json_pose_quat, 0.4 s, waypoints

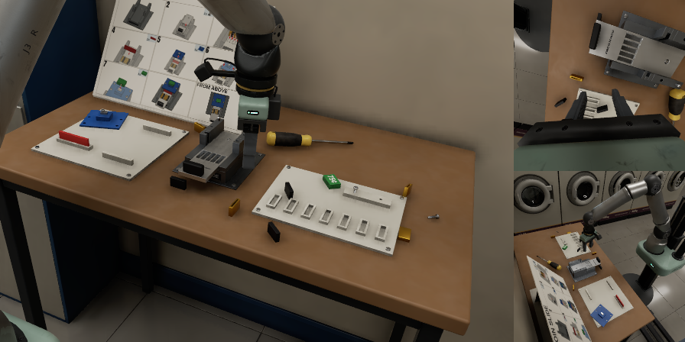R 550 -137 90, 0 1 -100, 93 36 0, 46. Camera -150 -404 513, 80 29 -52, 38 -92 7
{"arm": {"position": [0.550, -0.137, 0.090], "rotation": [0.003, -0.567, -0.823, -0.002], "gripper": 0.046}}

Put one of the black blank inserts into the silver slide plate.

{"arm": {"position": [0.574, -0.200, 0.056], "rotation": [-0.001, -0.464, -0.886, -0.001]}}
